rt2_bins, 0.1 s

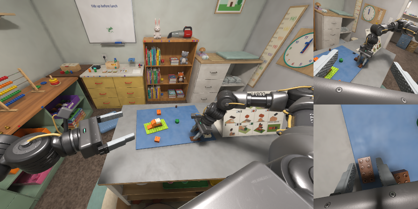R 397 -407 836, 10 32 -94, 96 -29 0, 42. L 378 -22 1133, 14 -98 -13, -99 -15 7, 110. Base. Camera 128 -34 1408, 71 -30 -64, -39 -92 0

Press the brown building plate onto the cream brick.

0 127 127 128 127 128 128 156 128 128 128 128 128 128 0 128 128 128
